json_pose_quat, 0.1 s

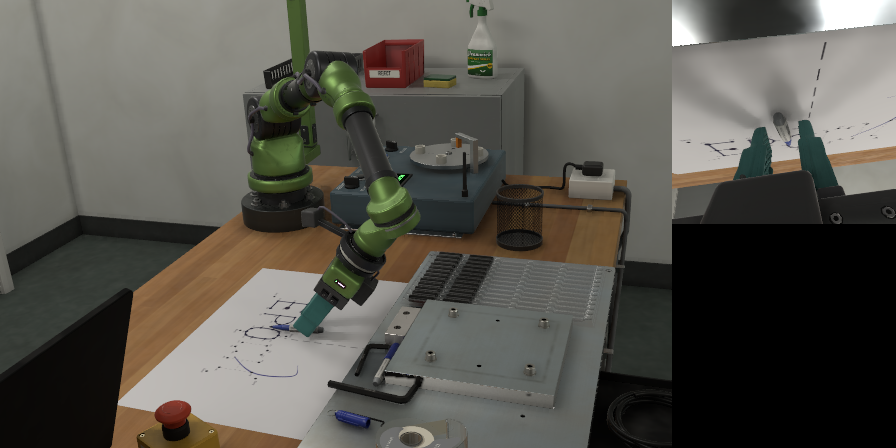R 245 -432 23, -61 -7 -79, 12 -99 0, 28. Camera 699 -1358 572, -37 86 -36, 93 37 -7
{"arm": {"position": [0.245, -0.432, 0.023], "rotation": [0.020, 0.944, 0.055, -0.326], "gripper": 0.028}}

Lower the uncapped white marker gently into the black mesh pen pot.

{"arm": {"position": [0.245, -0.432, 0.022], "rotation": [0.019, 0.944, 0.055, -0.325], "gripper": 0.000}}
